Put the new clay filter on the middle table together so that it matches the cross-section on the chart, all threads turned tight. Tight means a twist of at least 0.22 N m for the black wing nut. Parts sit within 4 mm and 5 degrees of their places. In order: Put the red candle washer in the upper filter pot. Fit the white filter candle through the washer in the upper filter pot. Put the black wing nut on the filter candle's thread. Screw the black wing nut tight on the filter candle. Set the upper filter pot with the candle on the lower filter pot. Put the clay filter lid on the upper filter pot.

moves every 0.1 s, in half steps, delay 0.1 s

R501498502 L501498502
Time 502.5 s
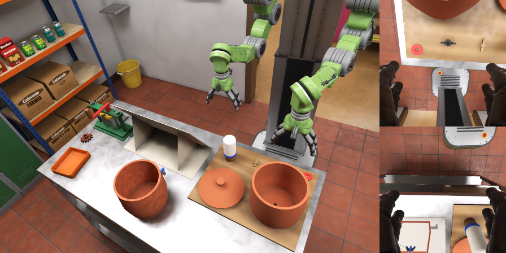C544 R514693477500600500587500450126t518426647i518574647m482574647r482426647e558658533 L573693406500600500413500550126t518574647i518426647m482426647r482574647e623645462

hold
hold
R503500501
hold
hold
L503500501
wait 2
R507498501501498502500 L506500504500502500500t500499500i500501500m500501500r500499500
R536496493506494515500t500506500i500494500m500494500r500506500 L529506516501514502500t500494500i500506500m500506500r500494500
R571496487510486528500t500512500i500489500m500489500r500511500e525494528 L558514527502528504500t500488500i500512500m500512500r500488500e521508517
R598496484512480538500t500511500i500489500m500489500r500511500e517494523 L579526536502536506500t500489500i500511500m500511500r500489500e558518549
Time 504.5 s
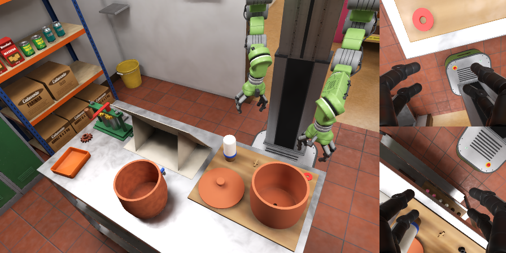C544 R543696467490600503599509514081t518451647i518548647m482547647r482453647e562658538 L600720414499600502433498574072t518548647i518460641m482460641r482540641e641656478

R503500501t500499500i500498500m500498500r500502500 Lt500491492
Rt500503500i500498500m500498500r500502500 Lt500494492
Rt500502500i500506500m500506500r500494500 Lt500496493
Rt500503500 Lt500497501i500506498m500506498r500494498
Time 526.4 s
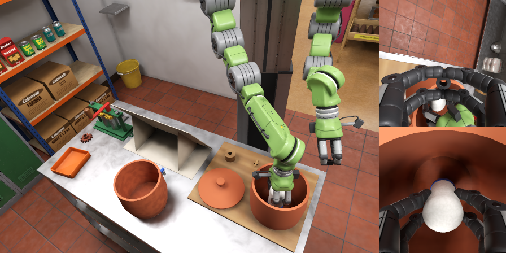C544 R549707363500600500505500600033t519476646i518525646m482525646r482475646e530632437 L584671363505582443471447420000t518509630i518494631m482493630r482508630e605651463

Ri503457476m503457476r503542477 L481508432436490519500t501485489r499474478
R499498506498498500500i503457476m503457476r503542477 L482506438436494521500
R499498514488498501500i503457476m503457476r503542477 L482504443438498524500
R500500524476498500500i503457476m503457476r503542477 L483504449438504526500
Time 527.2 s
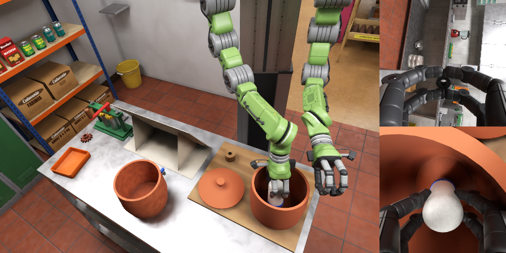C544 R549707368499598478503522597032t519476646i518525646m482525646r482475646e528645454 L577670338487516402501401483000t519509630i518494631m482493630r482508630e609664473

R499504514490500501500i503457477m503457477r503542478 L498496496485512508500
R499504514490500501500i503457477m503457477r503542478e498514518 L498498498488510505500e502488496
R499502514488500501500i503457477m503457477r503542478 L498498498488510505500
R500502516488500499500i503457477m503457477r503542478 L496494498488510505500
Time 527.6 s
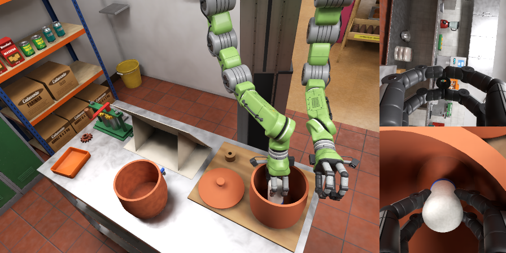C544 R549707369499596473503527596032t519476646i518525646m482525646r482475646e527648460 L576669336479506402505400493000t519509630i518494631m482493630r482508630e609664473

R500504516488500499500i503457477m503457477r503542478 L498494500489508507500
R499502514486500501500i503457477m503457477r503542478 L498490500489512507500
R500500520482500502500i503457477m503457477r503542478 L498484502487524507500
R501498526476500500500i503457477m503457477r503542478 L495476507483536510500
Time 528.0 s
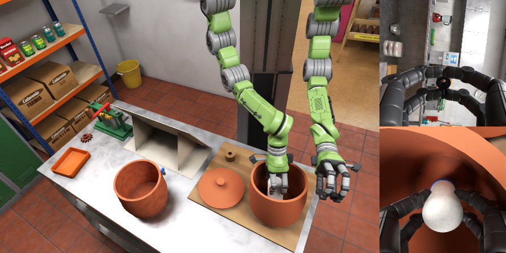C544 R549707370498594467503533594032t519476646i518525646m482525646r482475646e526651464 L575668335472496404509400501000t519509630i518494631m482493630r482508630e609657471

R501498530470500501500i503457477m503457477r503542478 L495468511483542512500
R499498534466500501500i503457477m503457477r503542478 L500462518487550509500
R500498538464500502500i503457477m503457477r503542478 L505454526492558505500
R502498540462500502500i503457477m503457477r503542478 L509450533498562500500
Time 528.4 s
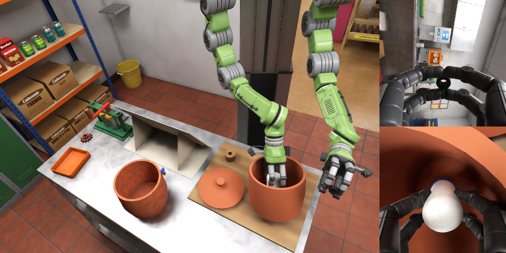C544 R549706375498587450503550586032t519476646i518525646m482525646r482475646e523656477 L574661338445485418518402507000t519509630i518494631m482493630r482508630e610647464

R502500540462500502500i503457477m503457477r503542478 L512444535502564498500
R500502538462500502500i503457477m503457477r503542478 L510442537503564494500
R500504538462500502500i503457476m503457477r503542477 L508440537503562490500
R502504536462500502500i503457476m503457476r503542477 L508438537503562488500
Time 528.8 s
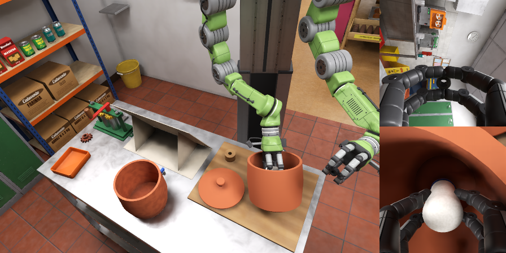C544 R549705381497572430503570572032t519476646i518525646m482525646r482475646e518661493 L575651347415487449516401497000t519509630i518494631m482493630r482508630e615642454

R502506536464498502500i503457477m503457477r503542478 L508438537503560486500
R499508534464498502500i503457477m503457477r503542478 L505444532501552486500
R499508534464500502500i503457476m503457477r503542477 L505456526501540488500
R501510534462500502500i503457476m503457477r503542477 L501474514499524494500e510458461
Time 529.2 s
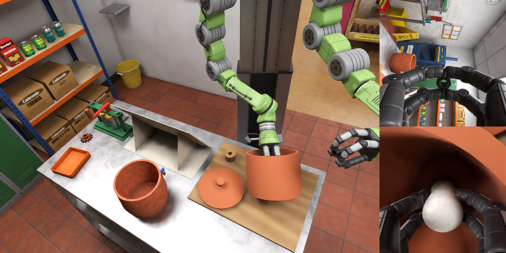C544 R549706387496553416502585553032t519476646i518525646m482525646r482475646e512663504 L577641354401497483505401491000t519509630i518494631m482493630r482508630e620634441

R502508538464498502500i503457476m503457476r503542477e484512518 L499486506e504470479
R500504544466498501500i503457477m503457477r503542478e470508525
R501498550470498501500i503457476m503457476r503542477
R501494548476500500500i503457476m503457476r503542477
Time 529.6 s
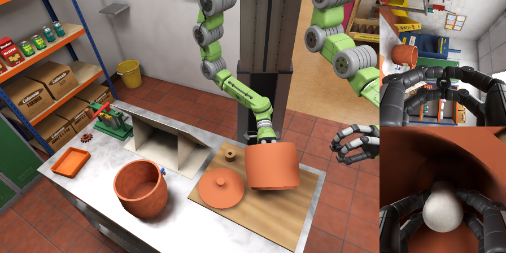C544 R550706394496532406501595532032t519476646i518525646m482525646r482475646e506664511 L577639356400498490502400491000t519509630i518494631m482493630r482508630e621629436

R502490538482500500500i503457476m503457476r503542477
R502486520482500500500i503457476m503457477r503542478
R501478508480500500500i503457476m503457477r503542477
R500468500472500501500i503457476m503457477r503542477
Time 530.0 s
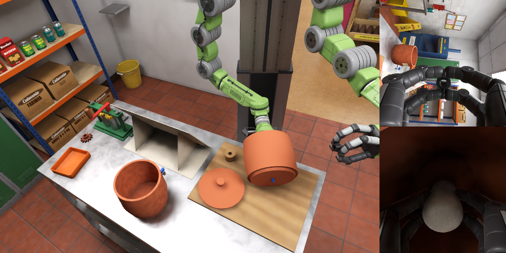C544 R550705401496520402500598520032t519477646i518525645m482526645r482476646e501664513 L577639356400498490503400491000t519509630i518494631m482493630r482508630e621629436

R501454492464500500500t500531485i500457478
R503444494462500500500
R504432500464498502500 Li500527476m500524480
R500404498468492501500
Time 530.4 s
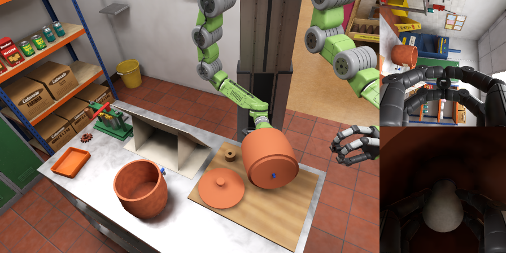C544 R550697400496501400500600501032t520478646i518526645m482526645r482476646e502665512 L577639355400498490503400491000t519509630i518494631m482493630r482508630e621629436

R495378492474488501500
R491362487478486500500
R488360481482486502500
R484360478484486502500
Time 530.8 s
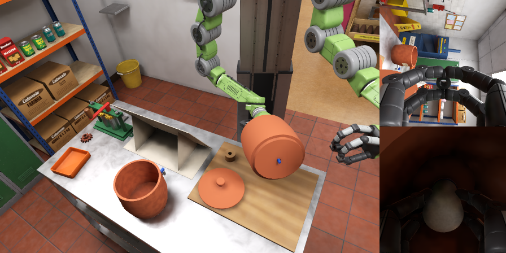C544 R549674398505487401500599487032t520478646i518526645m482526645r482476646e500663518 L577639356400498490503400491000t519509630i518494631m482493630r482508630e621629436

R481364476488486501500
R477368474490482501500
R473374475492476503500
R468390477492472503500
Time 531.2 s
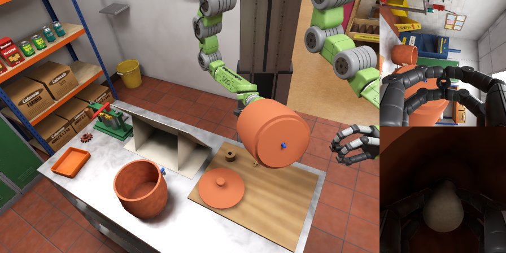C544 R545650392517483403500598482032t520478646i518526645m482526645r482476646e503660524 L577639355400498490503400491000t519509630i518494631m482493630r482508630e621629436

R464408482492468503500
R462428484492466503500
R458438486490464503500
R455450490488462503500
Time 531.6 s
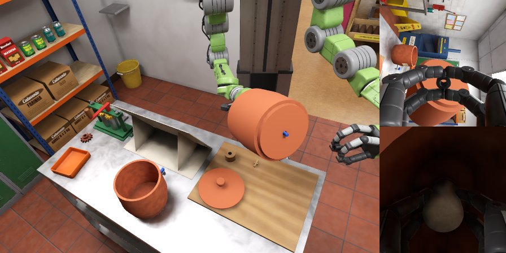C544 R539635388539483410500598481032t520478646i518526645m482526645r482476646e514660522 L577639355400498490503400491000t519509630i518494631m482493630r482508630e621629436

R449456493486460503500
R443460494486456503500
R439460496486452503500
R435462496488450503500
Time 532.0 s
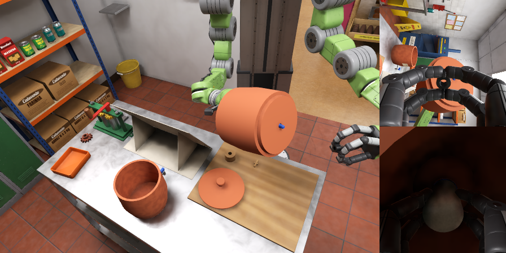C544 R529630386564481426502597477032t520478646i518526645m482526645r482476646e517663506 L577639355400498490503400491000t519509630i518494631m482493630r482509630e621629436

R434462499488450503500
R434460499488448503500
R440460500488450503500
R450460501490458501500
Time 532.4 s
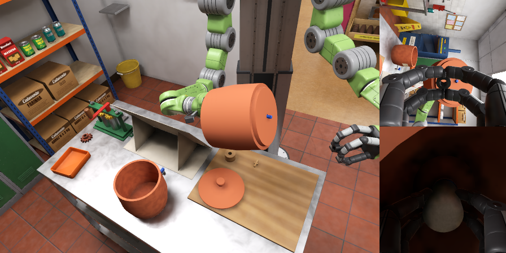C544 R516625386587482453505596473032t520478646i518526645m482526645r482476646e503661482 L576639355400498490502400491000t519509630i518494631m482493630r482509630e621629436

R462464502480470504500 L495490511498504498500
R480472504447490513500 L479466526496512496500
R496480504414508523500 L460442544495522492500
R505484506398516524500 L447424554493530491500
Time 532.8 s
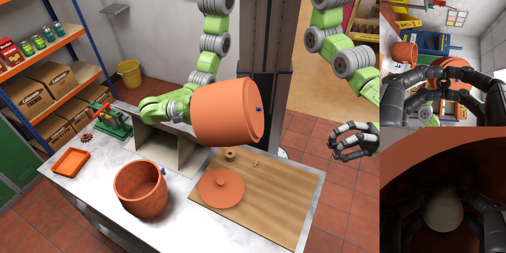C544 R509622386594484471500587451032t520478646i518526645m482526645r482476646e492654467 L573636358400500495500400492000t519509630i518494631m482493630r482509630e621628437

R505486506396518525500 L442420558491534491500
R503488506398518524500 L436420559491534491500
R502490504398518526500 L433430555493532491500
R500490504398518526500 L434450545493530491500
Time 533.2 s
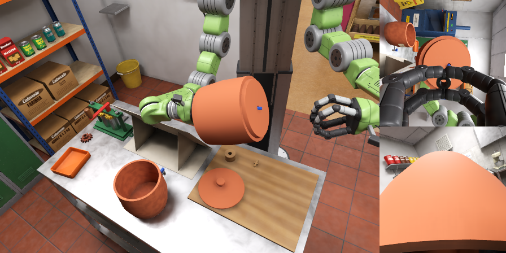C544 R510621387594483471477532408032t520478646i518526646m482526645r482477645e492654467 L561620369402508517492400499000t519509630i518494631m482493630r482509630e616622436

R500490504396518527500 L445468534495524492500
R502492504396520525500 L470484521
R504490504396520525500 L491492511498504500500
R507490505396518527500 Lt499485490i501528475m501524481
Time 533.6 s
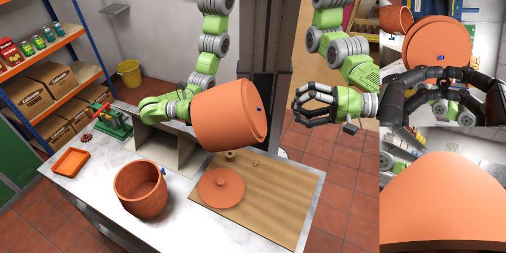C544 R509621386594483471466459416032t520478646i518525646m482526645r482476645e492655467 L551615375405513530487401502000t519509630i518494631m482493630r482509630e611617434

R505490506396518529500
R505490506396520527500
R502492504410518523500
R502492504445510512500
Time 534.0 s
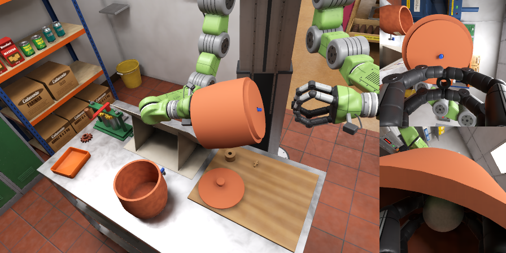C544 R510621387594483471474409469032t520477646i518524647m482525645r482475645e492655466 L552615375405512530488401503000t518509630i518494631m482493630r482509630e611617434

hold
hold
hold
R505490506498500498500
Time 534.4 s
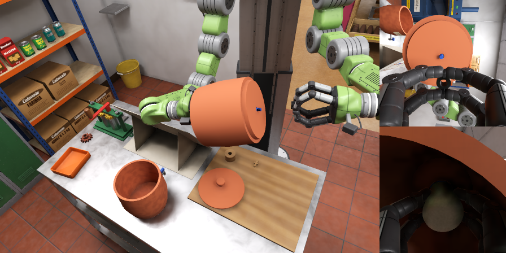C544 R509621386594483471477404484032t520476646i518524647m482524645r482474645e492655466 L551615375405512530488401503000t518509630i518494631m482493630r482509630e611617434

hold
L505498508
L507498507
hold
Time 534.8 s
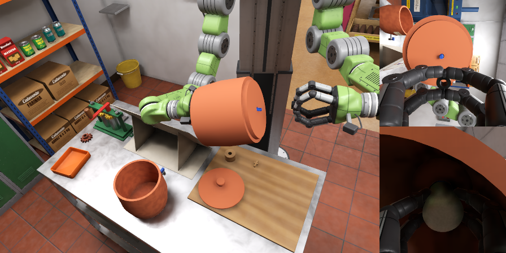C544 R510621387594483471478404485032t520476646i518524647m482524645r482474645e492655466 L552615375405512530488401503000t518509630i518494631m482493630r482509630e611617434

hold
L496498504
L466504505500504500500
L434510507502510500500
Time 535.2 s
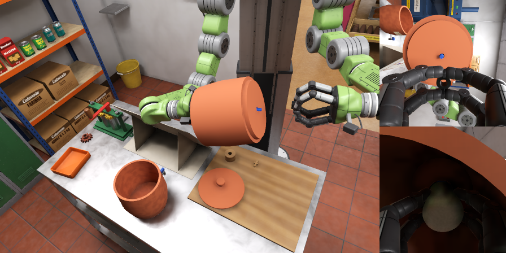C544 R510621386594483471478404485032t520476646i518524647m482524645r482474645e492655466 L551615375405512530488401503000t518509630i518494631m482493630r482509630e611617434

L421512510502510500500
L427510511500506500500
L447506513
L469502515
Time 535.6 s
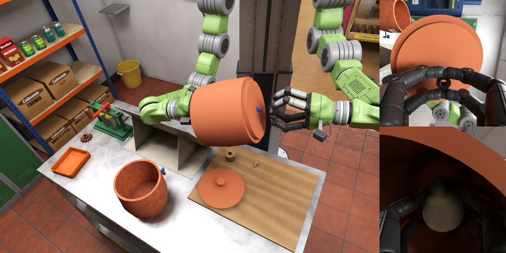C544 R510621386594483471478404485032t520476646i518524647m482524645r482474645e492655466 L536618376408512536488401503000t518509630i518494631m482493630r482509630e605618431

L483500516500500500500
L487500513
L487500511
L487500509
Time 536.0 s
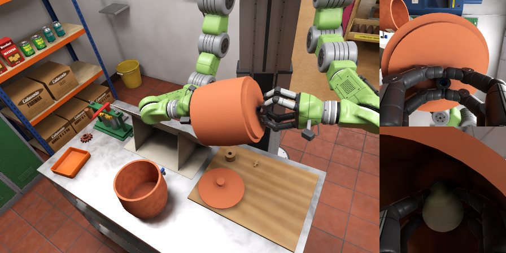C544 R510621387594483471478404485032t520476646i518524647m482524645r482474645e492655466 L531619378408512536488401503000t517509630i518494631m482493630r482509630e603619432

hold
L497498506
hold
hold
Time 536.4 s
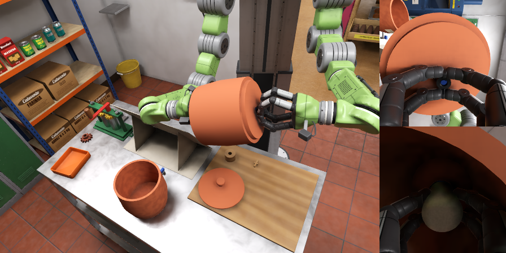C544 R509621387594483471478404485032t520476646i518523647m482523645r482474645e492655467 L530619378407512536488401503000t517509630i518494631m482493630r482509630e603619433

hold
hold
R506492503517496490500 L499496508459504514500
R506492503539492484500 L499496508416510529500
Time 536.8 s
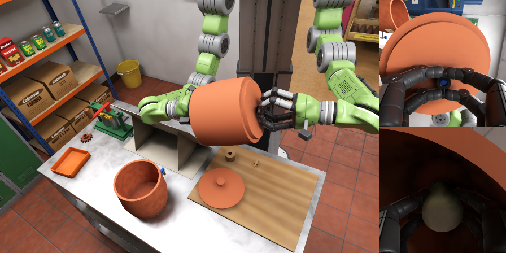C544 R509621387594483471478404484032t520476646i518523647m482523645r482474645e492655467 L530619379407513536488401505000t517509630i518494631m482493630r482509630e603619432

R506492503548490481500 L499494508395512537500
R507490505548488481500 L499494510393514537500t501485489r500473476
R508492503551488483500 L499494510391514537500
R508492503551490483500 L499496510391516537500
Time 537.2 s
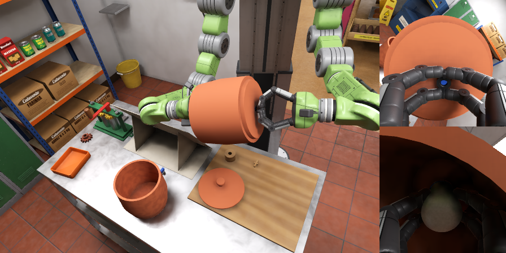C544 R509621387594482471470418452032t520475646i518523646m482523645r482474645e492655467 L530619379407514534514428568000t518509630i518494630m482494630r482509630e603624433

R508492503551490483500 L501496508391516537500
R508492503553490483500 L499494508391516535500
R508492503553488483500 L499494508391516533500
R506492503551488483500 L499494510391516533500
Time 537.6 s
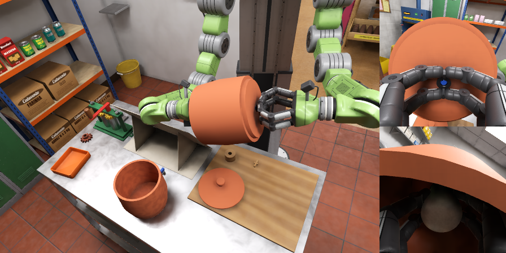C544 R509621387594482471466444425032t520475646i518523646m482523645r482474645e492655467 L530618379406515532532499595000t518509630i518494630m482494630r482509630e603629433

R508492503551490483500 L499496510391516533500
R508492503551490485500 L499496508391516533500
R508492503551490485500 L499496508391516531500
R508490503551488483500 L499494508391516531500
